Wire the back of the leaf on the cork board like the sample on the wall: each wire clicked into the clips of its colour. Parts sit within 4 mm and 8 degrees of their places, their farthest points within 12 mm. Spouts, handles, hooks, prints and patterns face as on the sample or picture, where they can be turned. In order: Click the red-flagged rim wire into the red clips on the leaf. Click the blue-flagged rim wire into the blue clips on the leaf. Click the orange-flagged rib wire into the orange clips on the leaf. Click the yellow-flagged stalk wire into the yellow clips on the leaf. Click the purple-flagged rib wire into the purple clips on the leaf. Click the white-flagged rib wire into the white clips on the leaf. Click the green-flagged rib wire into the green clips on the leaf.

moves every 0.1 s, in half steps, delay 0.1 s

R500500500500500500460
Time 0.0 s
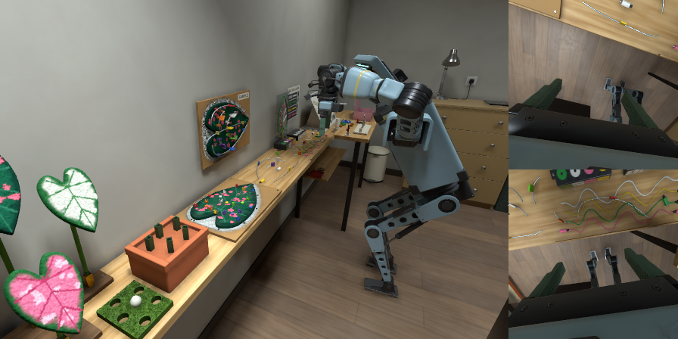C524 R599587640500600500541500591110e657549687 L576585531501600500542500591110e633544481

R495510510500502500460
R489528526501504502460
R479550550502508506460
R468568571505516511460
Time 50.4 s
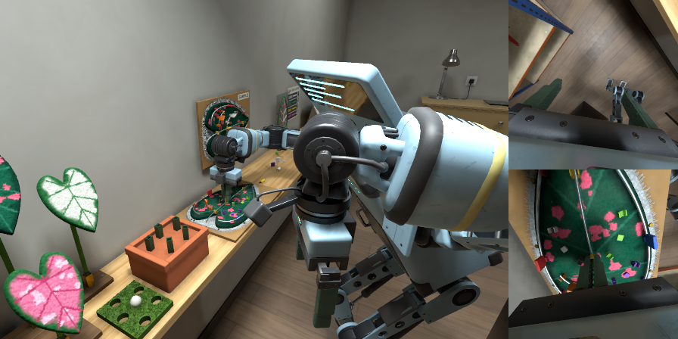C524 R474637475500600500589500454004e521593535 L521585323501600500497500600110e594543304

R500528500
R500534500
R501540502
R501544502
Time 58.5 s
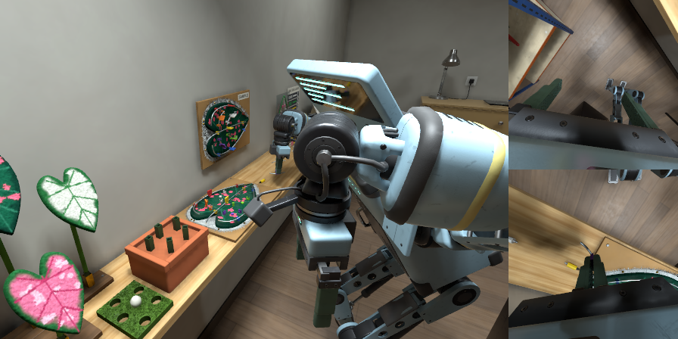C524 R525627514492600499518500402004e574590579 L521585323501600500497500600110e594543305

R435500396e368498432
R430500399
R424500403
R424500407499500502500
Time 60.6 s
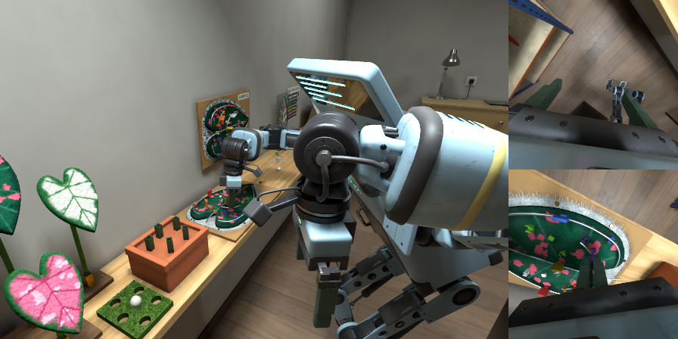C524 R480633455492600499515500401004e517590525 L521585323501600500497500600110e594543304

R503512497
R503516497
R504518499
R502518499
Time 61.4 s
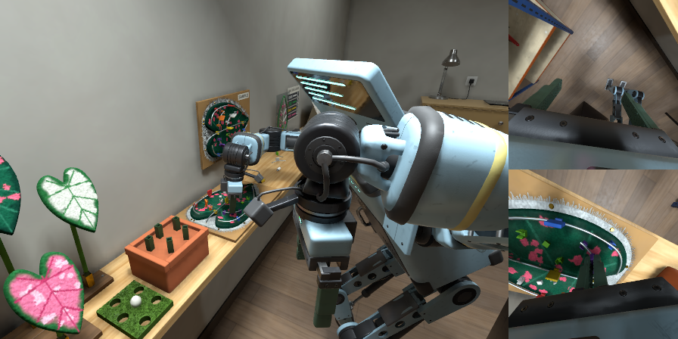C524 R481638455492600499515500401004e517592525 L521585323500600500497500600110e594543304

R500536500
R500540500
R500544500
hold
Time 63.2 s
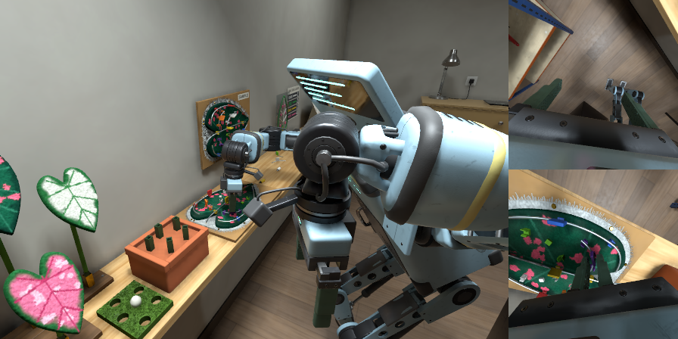C524 R481634455492600498515500401021e517592525 L521585323501600500497500600110e594543304

R521458552
R533470580499496498500
R548484603501494496500
R555492613501494496500e560500601
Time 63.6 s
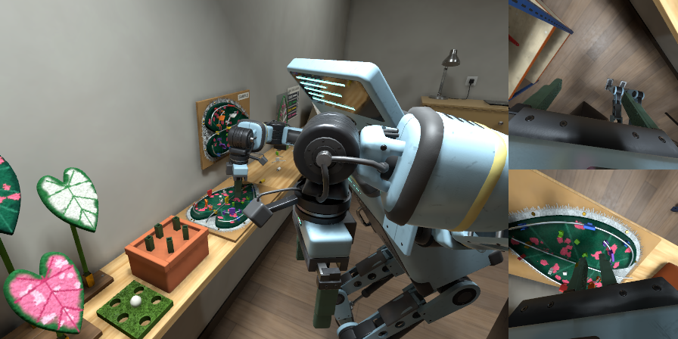C524 R485627466493600499516500401022e521588535 L521585323501600500497500600110e594543304

R560498614501494496500e573496602
R563500611500494494500e582502597
R565500610500494494500
R565502610503494495500
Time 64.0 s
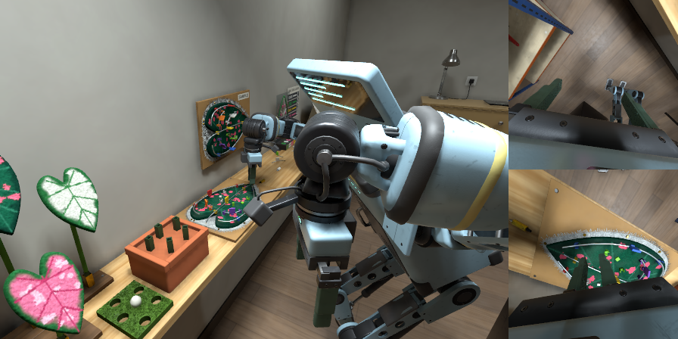C524 R500626493496600499522500402022e537588557 L521585323500600500497500600110e594543304

R563500611503494495500
R563500611501494496500
R561500612501494496500
R559500612501494496500
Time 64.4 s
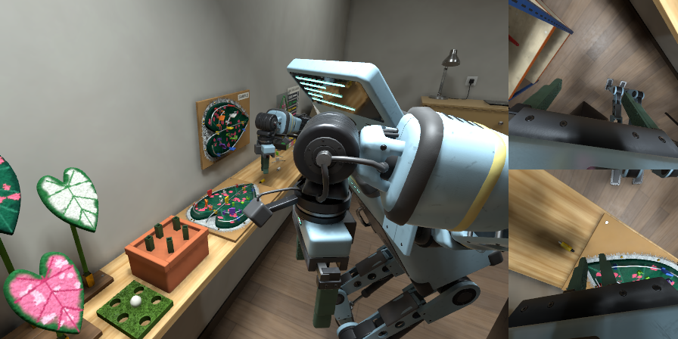C524 R512626515499600500525500403022e560590573 L521585323501600500497500600110e594543304

R555500613503494495500
R550500617503494495500
R546500618501494496500
R541500621501494496500e588504508
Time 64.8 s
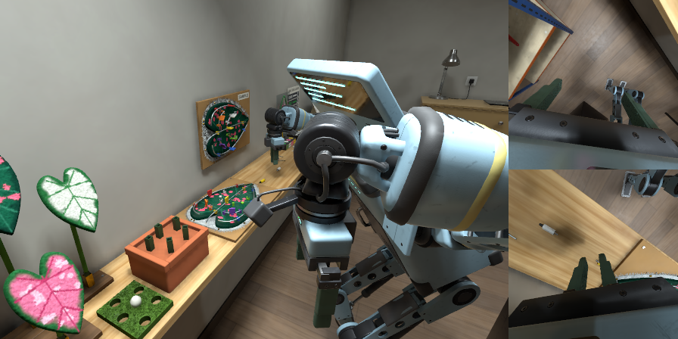C524 R525626543502600500530500405022e585589581 L521585323501600500497500600110e594543304

R533500624503494495500
R525500624503494497500
R519500624503494497500
R510504624503494497500
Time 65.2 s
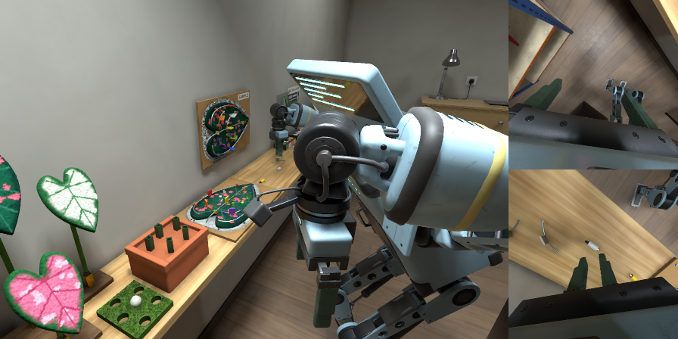C524 R532626570505600501535500406022e602590582 L521585323501600500497500600110e594543304

R502512622503494495500
R496526603503494497500
R493538577e488504501
R496542543502498499500e492510502
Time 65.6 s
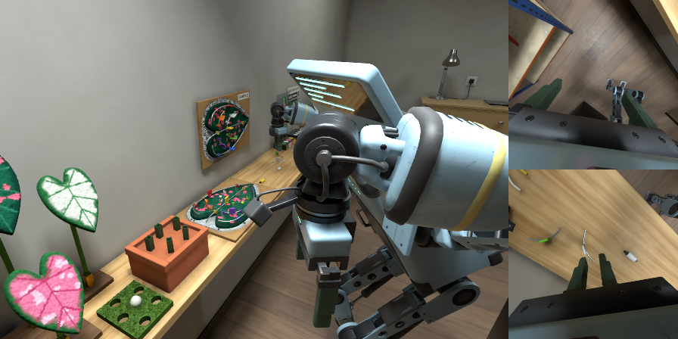C524 R533629594508600502538499408022e604589581 L521585323501600500497500600110e594543304

R496540516e498506501
R495528504
R498516501
R498508501
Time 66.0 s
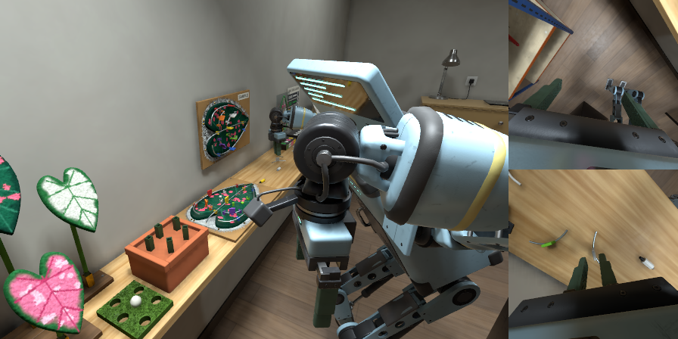C524 R533636598508600503539500408022e604590581 L521585323501600500497500600110e594543304

hold
R499502498
R499500498
hold
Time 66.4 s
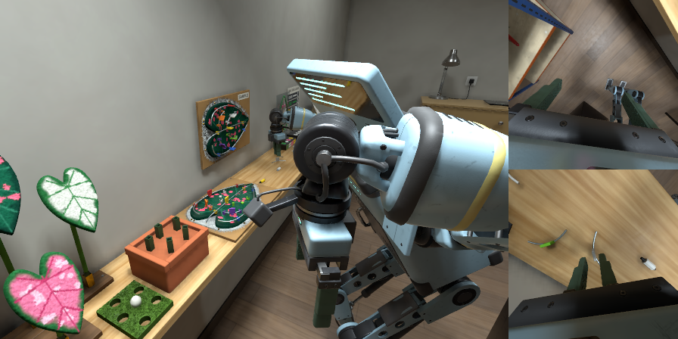C524 R533638598508600503539500408022e604590581 L521585323501600500497500600110e594543304

hold
R501514498
R503526495
R501530498
R500528500
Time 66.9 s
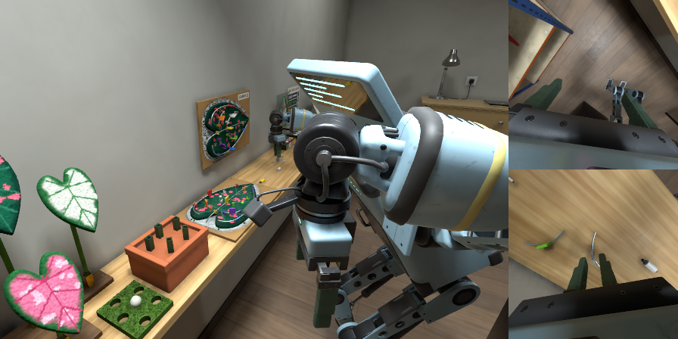C524 R533640598508600503539500408022e604590581 L521585323501600500497500600110e594543304

R500520500
R500512500
R500506500
hold
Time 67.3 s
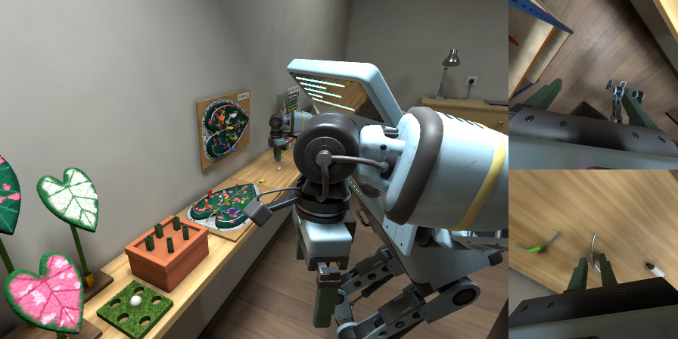C524 R533645598508600503539500408022e605590581 L521585323501600500497500600110e594543304

hold
R502500499500500500478
hold
R500500500
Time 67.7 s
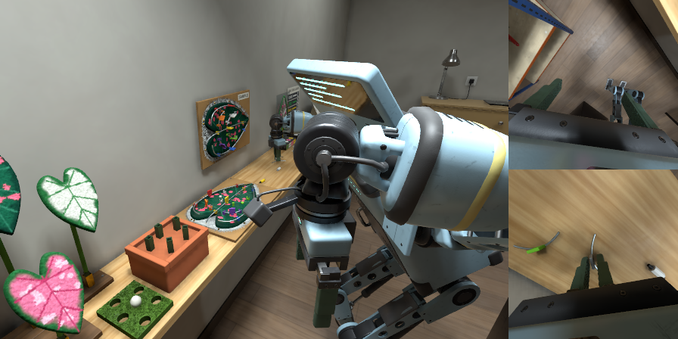C524 R533645598508600503539500408008e605590581 L521585323501600500497500600110e594543304

hold
hold
hold
R500474500
R499450498
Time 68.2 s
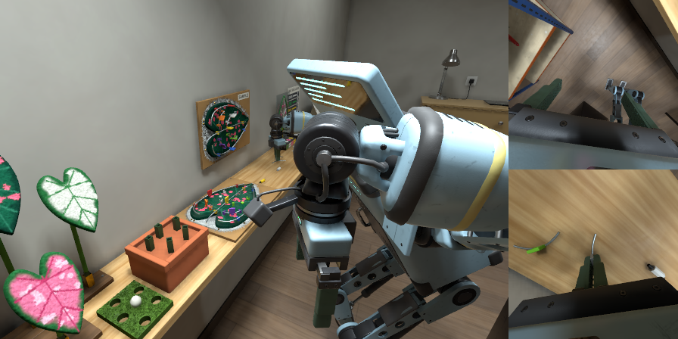C524 R533645598508600503539500408004e605590581 L521585323501600500497500600110e594543304

R500438485501496502500
R501438468500492500500
R501448437500484500500
R498462405500478500500e498506501
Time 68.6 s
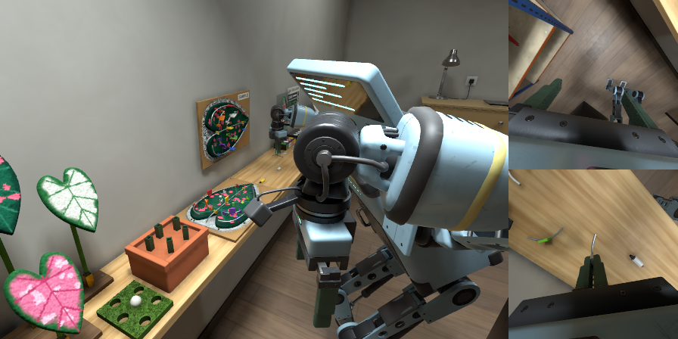C524 R533631593507600504543501410004e605589581 L521585323501600500497500600110e594543304

R492478386499474498500e486508502
R486492377498472499500e470504502
R479500375498470499500
R472502375500470500500
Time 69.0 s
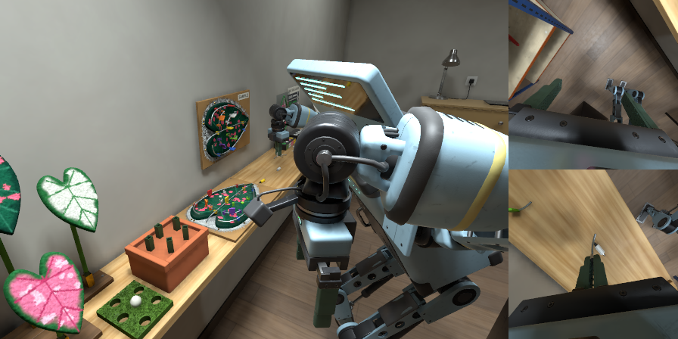C524 R532627571506600505558501419004e602590582 L521585323501600500497500600110e594543305

R463502377500470500500
R455500380498470501500
R447500382498472501500
R440502386498472499500
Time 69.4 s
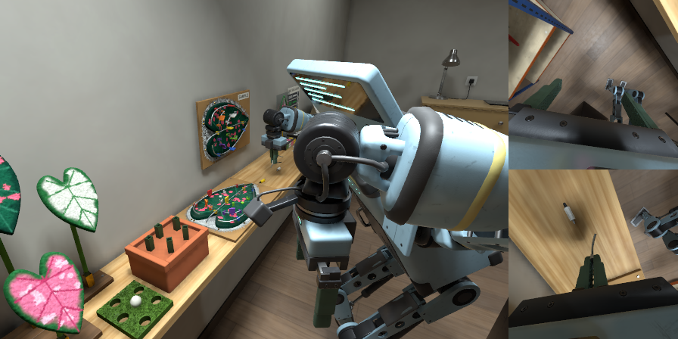C524 R523627541504600507577501436004e585590581 L521585323501600500497500600110e594543305

R434502392499470498500e374498459
R427500398500470500500e382494451
R420498402499472502500
R413500406499472502500
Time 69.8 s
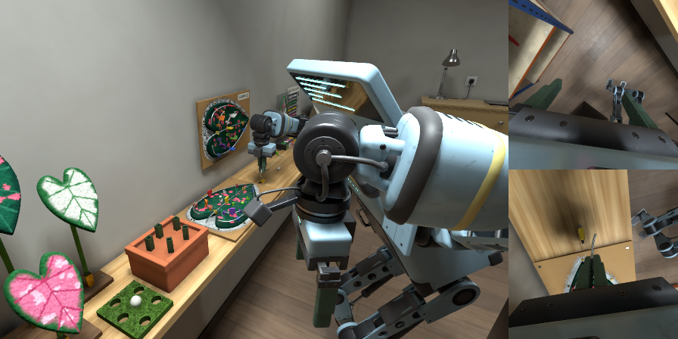C524 R510627520504600508588500452004e558590572 L521585323501600500497500600110e594543305

R406500412501470502500e404484426
R402500420500470500500e415476422
R398498425501472502500e421484414
R397502432501472502500e432496413
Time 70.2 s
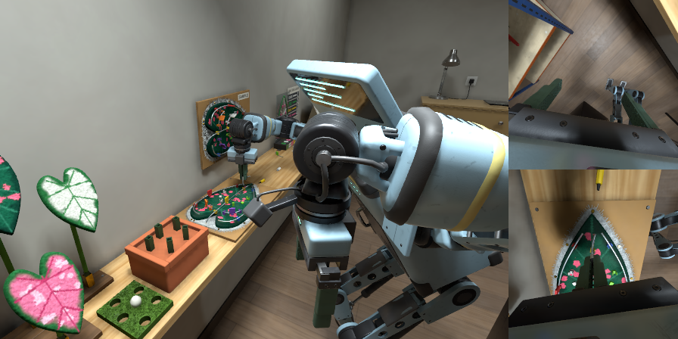C524 R487627499503600508597499475004e535587556 L521586323501600500497500600110e594544305

R407506443499478502500e443496418
R426512459499484502500
R452516476
R477520492
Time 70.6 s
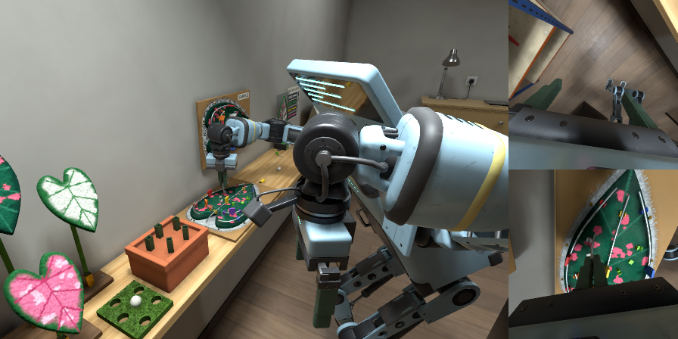C524 R469629487501600508600500490004e523586538 L521585323501600500497500600110e594543305

R492518500
R499514502500500500500
R501508502
hold
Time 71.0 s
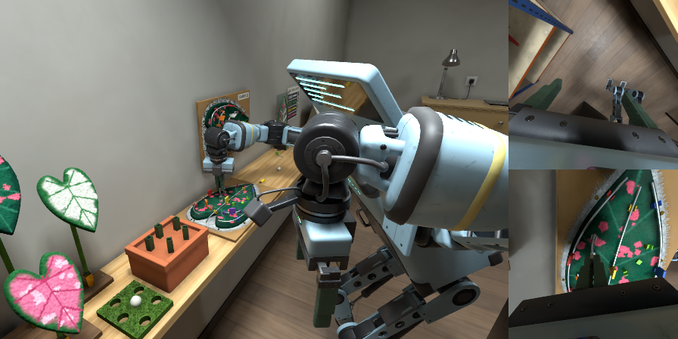C524 R467633486500600508600500490004e521588536 L521585323501600500497500600110e594543305

R500500500
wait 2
R500506500
R498512499
R498516499
R500518500
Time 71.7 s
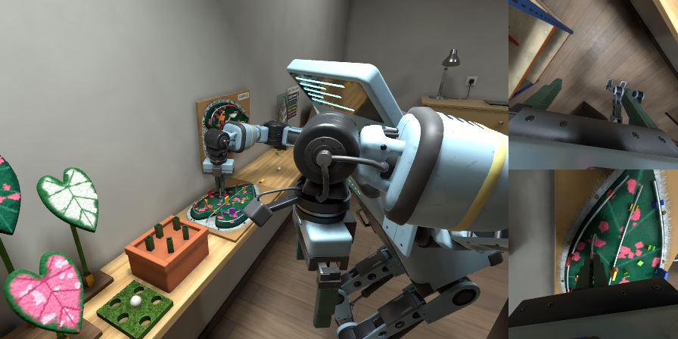C524 R467634486500600508600500490004e521589536 L521585323501600500497500600110e594543305

R500518500
R500516500
R500518500
R500522500
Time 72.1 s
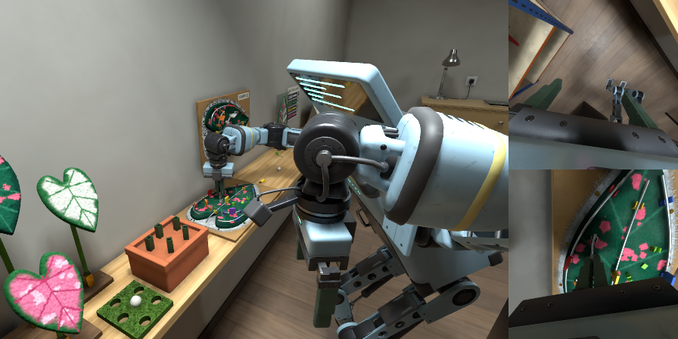C524 R467637486500600508600500490004e521591536 L521585323501600500497500600110e594543305

R500528500
R500536500
R500542500499500498500
R501544502
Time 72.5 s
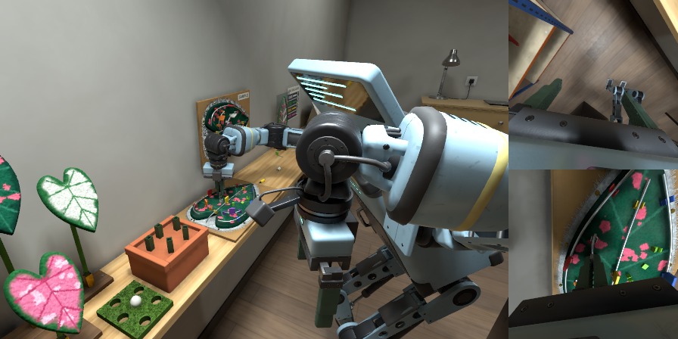C524 R467638486500600508600501490004e521591536 L521585323500600500497500600110e594543304

R501544502
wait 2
R500530500
R500516500
R500506500
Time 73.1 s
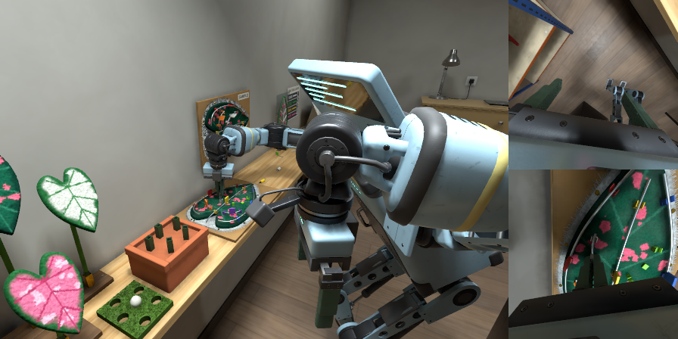C524 R467638486500600508600501490004e521591536 L521585323500600500497500600110e594544304

R500498500
hold
R500496500
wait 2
R500500500500500500510
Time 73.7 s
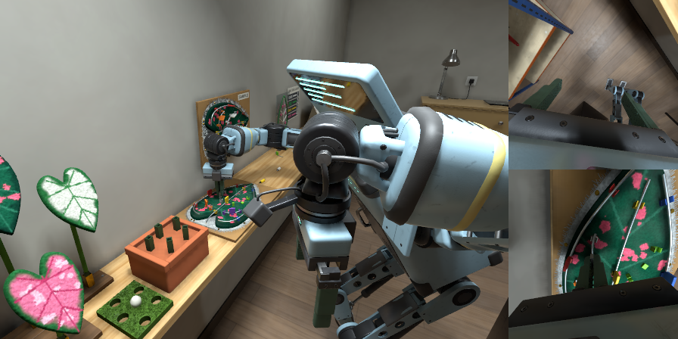C524 R467638486501600508600500490004e521591536 L521585323501600500497500600110e594543305

hold
hold
R500496500
R500478500
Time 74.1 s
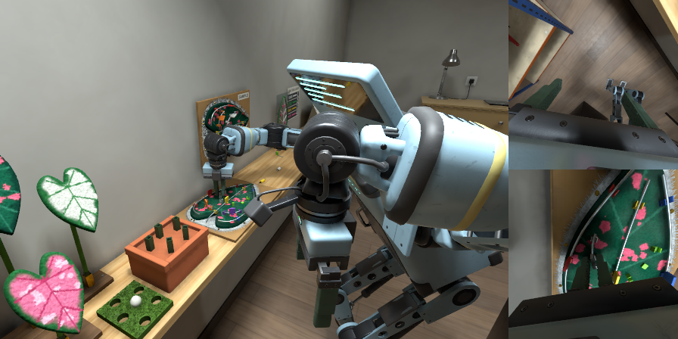C524 R467638486501600508600500490014e521591536 L521585323500600500497500600110e594543305

R505460503501500502508
R523454516501498502500
R545460535500496500500
R566472558499492498500
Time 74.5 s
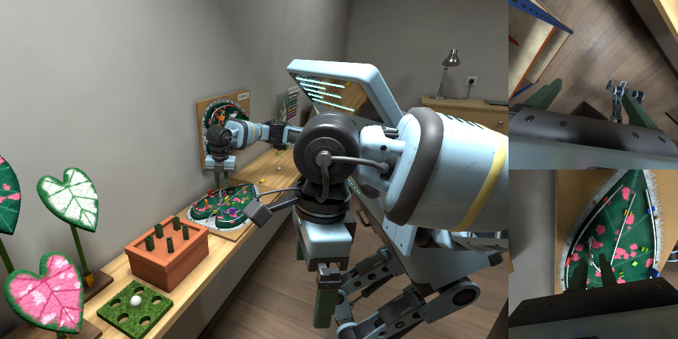C524 R470629489500600508600501491022e522588538 L521585323501600500497500600110e594543305

R582484576499488498500
R586492590500486500500e579498596
R582498597500486500500
R575500603499486498500
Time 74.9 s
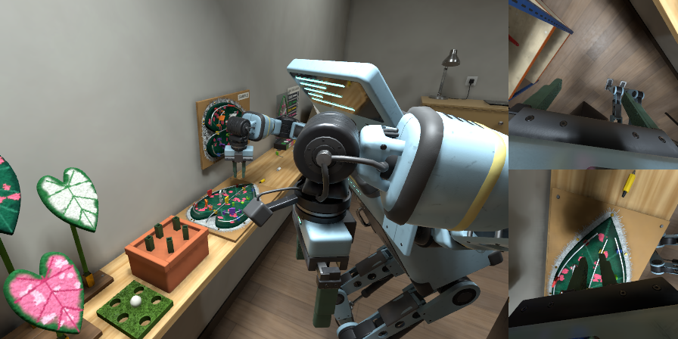C524 R487626506499600508600501500022e536587556 L521585323500600500497500600110e594543304

R568502607501488498500
R561502612501488498500
R556502615499486498500
R550500617500486500500
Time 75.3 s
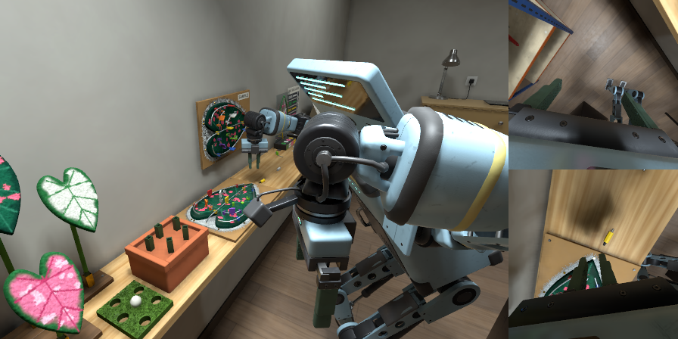C524 R502626530499600508599500510022e557588572 L521585323501600500497500600110e594543304

R546500618500486500500
R542500619502488499500
R540500619502488499500
R538500620500486500500
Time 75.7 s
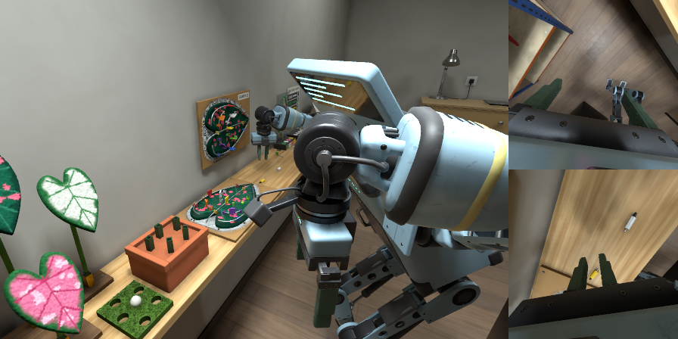C524 R512626556498600508598501520022e580589580 L521585323501600500497500600110e594543304

R537500623500486500500e565504508
R535500623502486499500e554508505
R535500621502486499500e540506501
R537500621502486499500e535502500
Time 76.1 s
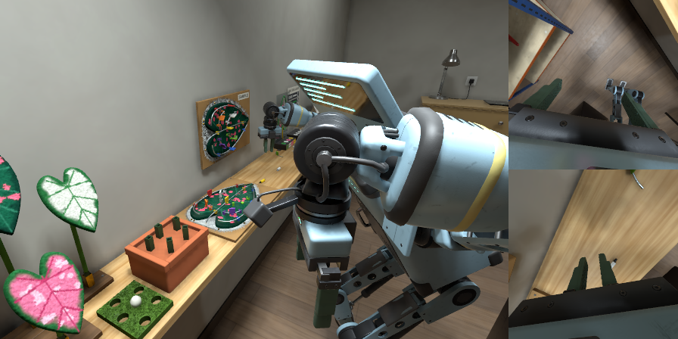C524 R520626583497600508595500530022e595590582 L521585323501600500497500600110e594544304

R540500618502486499500e529500498
R542504617502488499500e523504500
R543512613500488500500
R538524595500488500500
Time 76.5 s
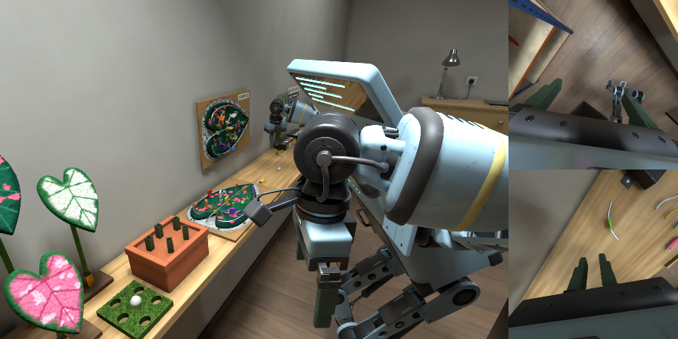C524 R529626609497600507592500539022e602591582 L521585323501600500497500600110e594543304

R531538570502492499500
R517542539
R506538515502498501500
R499528502
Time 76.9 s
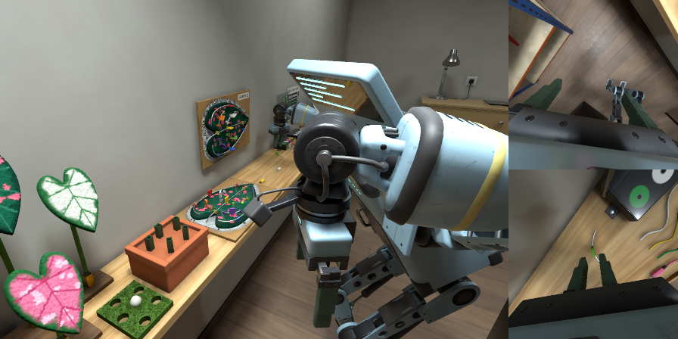C524 R535633621497600507590500544022e604591581 L521585323501600500497500600110e594543304

R498516499
R499508498
hold
hold
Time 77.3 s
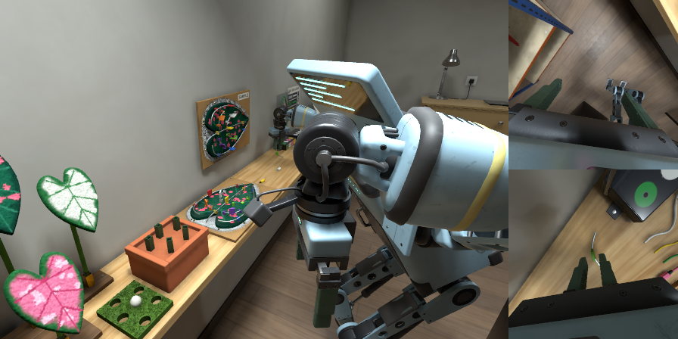C524 R534638622496600508590500544022e605591581 L521585323501600500497500600110e594543304

hold
R499514502499500498500
R499526502
R501530502
R500526500
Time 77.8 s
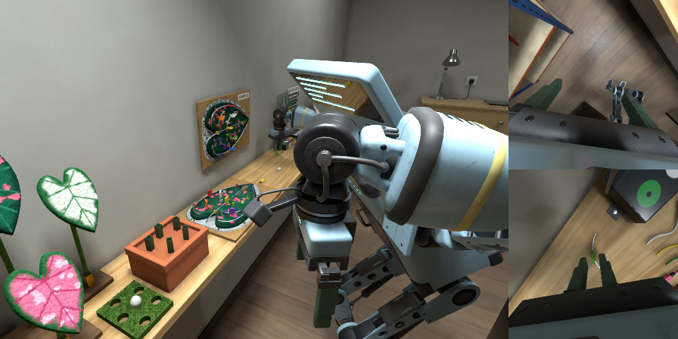C524 R534640622497600507590500544022e604591581 L521585323501600500497500600110e594543304

R500518500
R500512500
R500506500
hold
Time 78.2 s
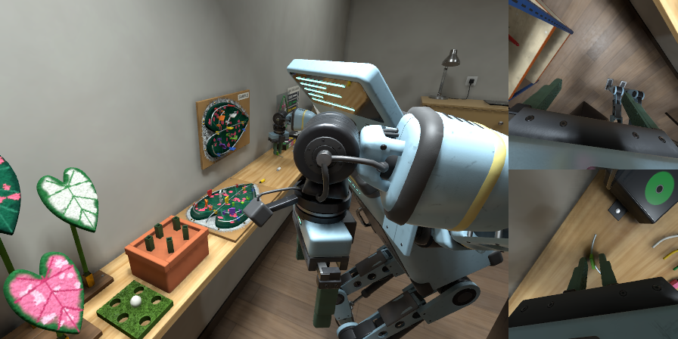C524 R534645622497600507590500544022e604591581 L521585323501600500497500600110e594543304

hold
R500500500500500500478
hold
hold
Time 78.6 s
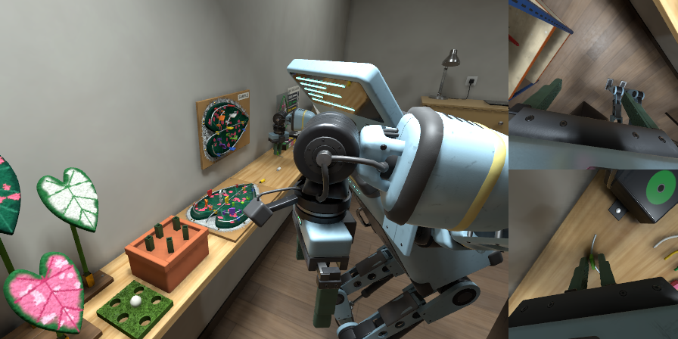C524 R534645622497600507590500544012e604591581 L521585323501600500497500600110e594543304

hold
hold
hold
R500474500
R499448498
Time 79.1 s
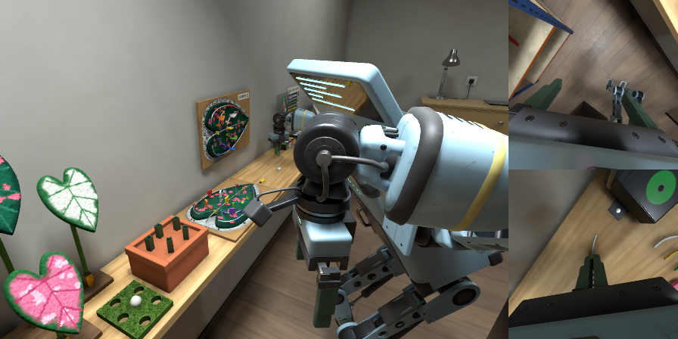C524 R534645622497600507590500544004e604591581 L521585323501600500497500600110e594543304

R506438486e504504501
R515438471498500501500
R527448442
R538462414
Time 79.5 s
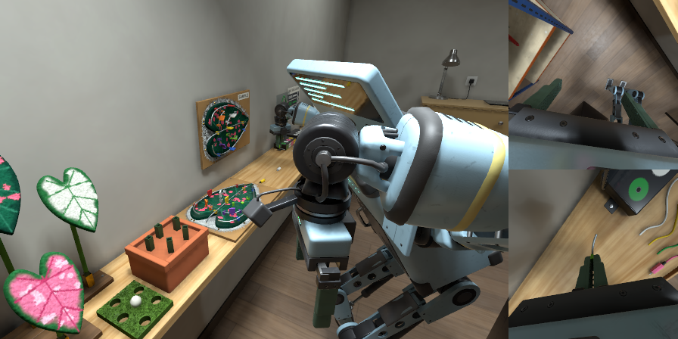C524 R537631617496600507590500544004e606591581 L521585323501600500497500600110e594543304

R542478392e565510488
R539492381498498499500e562502484 Le499504498
R529500375498484499500e556490484
R519502372498470499500e534490488
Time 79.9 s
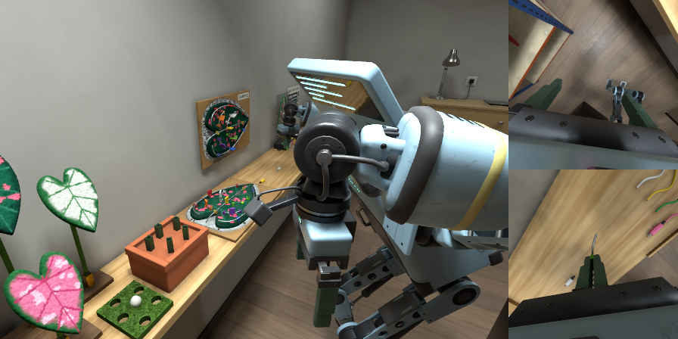C524 R545627594496600508589500546004e620591578 L521586323501600500497500600110e594543304

R506498369498458501500e511500495
R494502371498452499500e491506505
R478502371498448499500e460500513
R464500373498448501500e435494519
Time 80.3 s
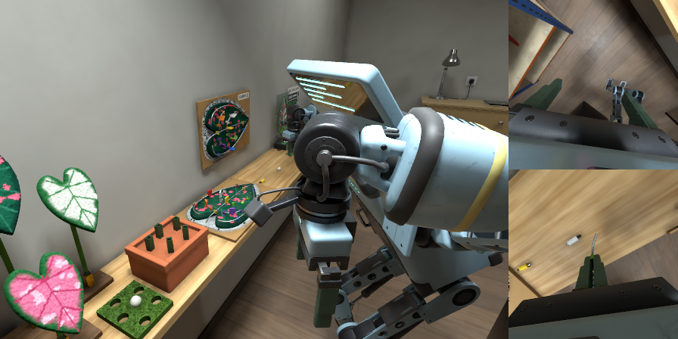C524 R546627566494600506570499572004e623591577 L521585323500600500497500600110e594544304

R452502376498448501500e406496521
R441500382498448499500e381496520
R431500389498448499500e362496510
R424500393498448501500
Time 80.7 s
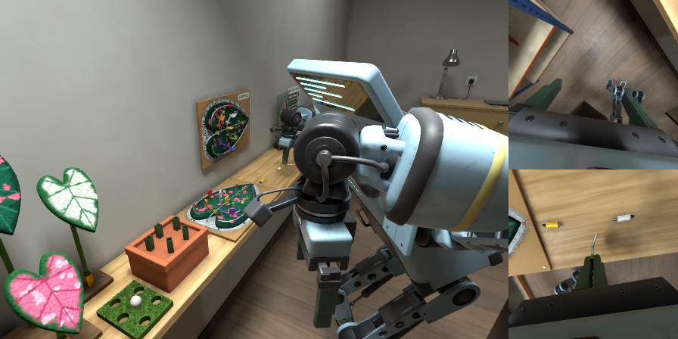C524 R535627540493600503537500593004e604590581 L521585323501600500497500600110e594544304

R420500396498448501500
R418500401500450500500
R416502403501450502500e365494457
R416502401499448502500e377494448
